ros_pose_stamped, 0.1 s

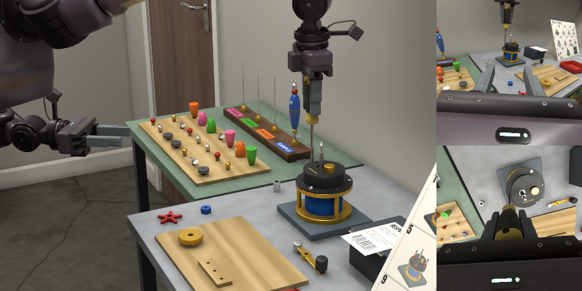R 516 -414 232, 0 -1 -100, -60 -80 1, 33. L 297 -77 159, 50 -87 1, -87 -50 0, 49. Base. Camera -629 -1207 693, 69 63 -36, 67 -75 -4
right_pose: {position: {x: 0.5161, y: -0.4135, z: 0.2319}, orientation: {x: 0.949, y: -0.314, z: 0.000, w: 0.004}}
right_gripper: {position: 0.0328}
left_pose: {position: {x: 0.2972, y: -0.0771, z: 0.1592}, orientation: {x: 0.610, y: -0.353, z: 0.615, w: 0.353}}
left_gripper: {position: 0.0494}
base: {forward: 0.0000, left: 0.0000, turn_left: 0.000}

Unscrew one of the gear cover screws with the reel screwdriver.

right_pose: {position: {x: 0.5159, y: -0.4147, z: 0.2288}, orientation: {x: 0.998, y: -0.067, z: -0.002, w: -0.002}}
right_gripper: {position: 0.0000}
left_pose: {position: {x: 0.2975, y: -0.0774, z: 0.1592}, orientation: {x: 0.610, y: -0.353, z: 0.615, w: 0.354}}
base: {forward: 0.0001, left: 0.0000, turn_left: 0.000}
